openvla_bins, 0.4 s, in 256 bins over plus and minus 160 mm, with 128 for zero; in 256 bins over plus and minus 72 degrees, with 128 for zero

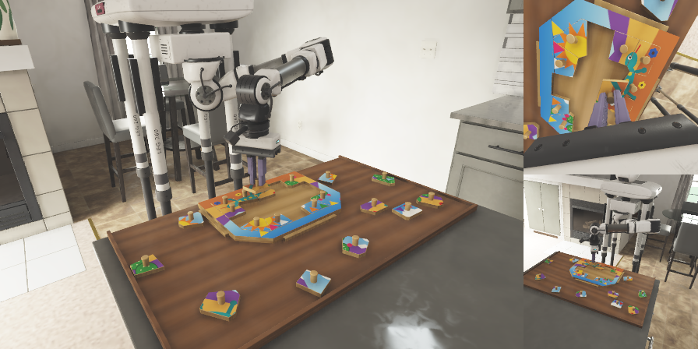R -10 13 851, 3 92 40, -91 -14 40, 13. Base. Camera 1358, -4 -91 -40

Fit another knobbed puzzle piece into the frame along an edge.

160 112 189 128 121 125 17 128 128 128
